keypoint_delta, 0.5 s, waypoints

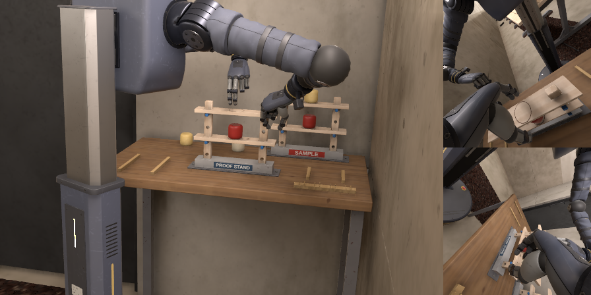R 177 372 1663, 11 86 49, -97 -1 24, 11, tips 15 29 124, 15 65 125, 7 43 74, -10 40 66, -22 39 60. L 55 327 1882, 6 100 2, 12 -3 99, 80, tips 15 1 125, 24 -94 126, 7 -94 126, -10 -41 62, -21 -40 56. Base. Camera 585, 1 26 97, 100 -3 0

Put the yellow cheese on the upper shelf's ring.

R499500501505499498496499501t500500500i500500500m500500500r500500500l500500500 L429516570461483538575504550t500500500i500500500m500500500r500500504l500501503 B500500500
